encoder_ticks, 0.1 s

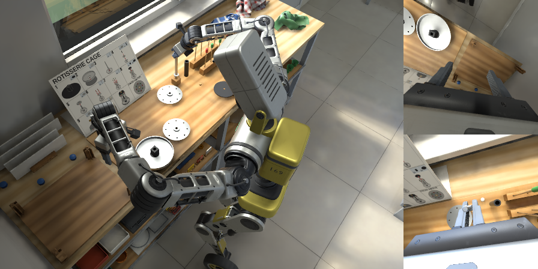R joints 118 61 -123 97 -104 60 -125, 556 -374 204, 51 -14 -85, -26 -97 0, 10. L joints 134 46 -125 92 119 -89 37, 457 265 305, 0 0 -100, 0 100 0, 80. Torso joints 408. Base. Camera -8 722 1276, 19 -55 -81, -91 -42 7
3385,2742,652,3148,865,2731,627,10,3576,2568,631,3092,3405,1030,2465,80,408,0,0,2048

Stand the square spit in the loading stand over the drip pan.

3442,2734,649,3140,911,2770,598,0,3577,2568,631,3092,3405,1029,2465,80,407,0,0,2048
